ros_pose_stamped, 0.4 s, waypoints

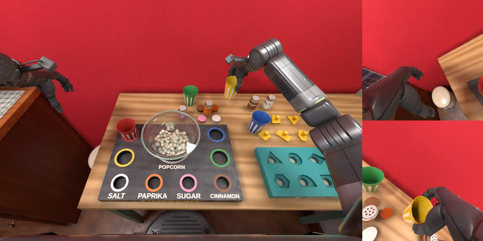R 631 -239 1031, 0 0 -100, 100 7 0, 63, tips 15 7 124, 24 86 125, 6 86 125, -10 41 60, -21 40 54. L 451 400 1109, 0 0 -100, -99 -17 0, 86, tips 15 3 124, 24 -98 125, 6 -97 125, -10 -40 66, -21 -39 59. Base. Head 0 52. Camera 68 1 1472, 62 0 -79, 0 -100 0
right_pose: {position: {x: 0.6310, y: -0.2395, z: 1.0309}, orientation: {x: 0.684, y: 0.730, z: -0.001, w: 0.001}}
right_gripper: {position: 0.0632}
right_thumb: {thumb_x: 0.0146, thumb_y: 0.0074, thumb_z: 0.1242}
right_index: {index_x: 0.0239, index_y: 0.0857, index_z: 0.1253}
right_middle: {middle_x: 0.0062, middle_y: 0.0855, middle_z: 0.1254}
right_ring: {ring_x: -0.0098, ring_y: 0.0409, ring_z: 0.0601}
right_little: {little_x: -0.0215, little_y: 0.0405, little_z: 0.0543}
left_pose: {position: {x: 0.4515, y: 0.3999, z: 1.1086}, orientation: {x: 0.765, y: -0.644, z: 0.000, w: 0.002}}
left_gripper: {position: 0.0858}
left_thumb: {thumb_x: 0.0148, thumb_y: 0.0034, thumb_z: 0.1245}
left_index: {index_x: 0.0241, index_y: -0.0976, index_z: 0.1250}
left_middle: {middle_x: 0.0060, middle_y: -0.0972, middle_z: 0.1254}
left_ring: {ring_x: -0.0100, ring_y: -0.0403, ring_z: 0.0661}
left_little: {little_x: -0.0213, little_y: -0.0392, little_z: 0.0593}
base: {forward: 0.0000, left: 0.0000, turn_left: 0.000}
head: {pan: 0.000, tilt: 0.901}

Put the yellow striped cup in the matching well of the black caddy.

right_pose: {position: {x: 0.6163, y: -0.2162, z: 1.1262}, orientation: {x: 0.683, y: 0.730, z: -0.002, w: 0.001}}
right_gripper: {position: 0.0487}
right_thumb: {thumb_x: 0.0147, thumb_y: 0.0131, thumb_z: 0.1242}
right_index: {index_x: 0.0234, index_y: 0.0834, index_z: 0.1253}
right_middle: {middle_x: 0.0063, middle_y: 0.0843, middle_z: 0.1250}
right_ring: {ring_x: -0.0099, ring_y: 0.0400, ring_z: 0.0605}
right_little: {little_x: -0.0211, little_y: 0.0403, little_z: 0.0543}
left_pose: {position: {x: 0.4512, y: 0.4004, z: 1.1084}, orientation: {x: 0.765, y: -0.644, z: 0.000, w: 0.002}}
left_gripper: {position: 0.0854}
left_thumb: {thumb_x: 0.0144, thumb_y: 0.0035, thumb_z: 0.1245}
left_index: {index_x: 0.0237, index_y: -0.0972, index_z: 0.1253}
left_middle: {middle_x: 0.0060, middle_y: -0.0974, middle_z: 0.1254}
left_ring: {ring_x: -0.0100, ring_y: -0.0404, ring_z: 0.0660}
left_little: {little_x: -0.0210, little_y: -0.0392, little_z: 0.0592}
base: {forward: -0.0007, left: 0.0002, turn_left: 0.000}
head: {pan: 0.000, tilt: 0.900}
